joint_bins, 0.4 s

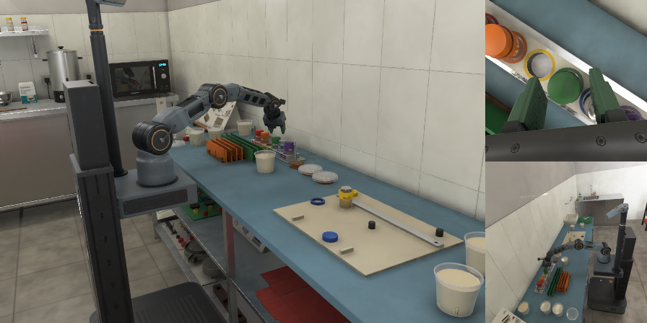R joints -17 62 46 20 41 145, 739 252 921, 44 37 -82, 65 -76 1, 50. Torso joints 467. Base. Camera -293 -1484 1390, 41 86 -30, 89 -44 -4

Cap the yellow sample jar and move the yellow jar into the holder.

151 92 184 141 106 114 158 128 128 128 128
